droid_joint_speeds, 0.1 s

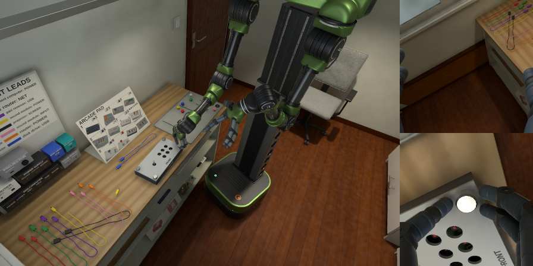R joints -12 11 62 -39 -84 -71, 495 -200 63, -1 1 -100, -2 100 1, 29, tips 0 -24 146, 12 22 147, -12 22 146. L joints 0 8 133 34 -98 69, 597 166 522, 85 5 -53, -16 -93 -34, 126, tips 0 75 145, 12 -75 147, -12 -74 146. Torso joints 825. Base. Camera 1092 574 1184, -49 -50 -72, -76 65 7

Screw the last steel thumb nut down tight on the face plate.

[0.13, -0.38, 0.46, 0.21, 1.34, -1.85, 0.77, 0.000, 0.000, 0.000, 0.000, 0.000, 0.000, 0.000, 0.000, 0.000, 0.00, 0.00, 0.00, 0.00, 0.00, 0.00, 0.00, 0.000, 0.000, 0.000, 0.000, 0.000, 0.000, 0.000, 0.000, 0.000, 0.000, 0.000, 0.000, 0.00]
